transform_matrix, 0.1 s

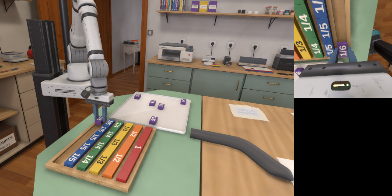R 315 -401 901, 0 1 -100, -98 22 0, 29. Base. Camera 547 -1098 1295, -4 93 -37, 100 6 6
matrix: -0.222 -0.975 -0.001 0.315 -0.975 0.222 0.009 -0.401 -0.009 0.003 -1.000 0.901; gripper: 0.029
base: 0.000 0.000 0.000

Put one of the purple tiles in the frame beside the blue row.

matrix: -0.222 -0.975 0.000 0.316 -0.975 0.222 0.008 -0.399 -0.008 0.002 -1.000 0.893; gripper: 0.019
